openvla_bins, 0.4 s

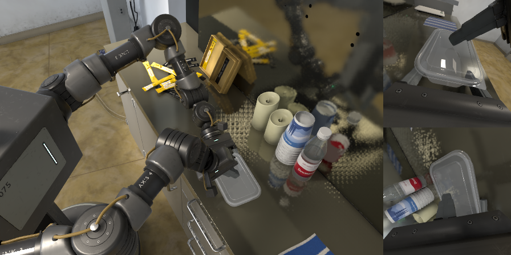R 129 139 856, 65 35 68, -72 57 39, 0. L 114 146 929, 35 90 -25, -92 29 -25, 94. Camera 821, 0 -64 -77

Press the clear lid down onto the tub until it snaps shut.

128 132 133 128 128 128 4 128 128 128 128 128 128 213
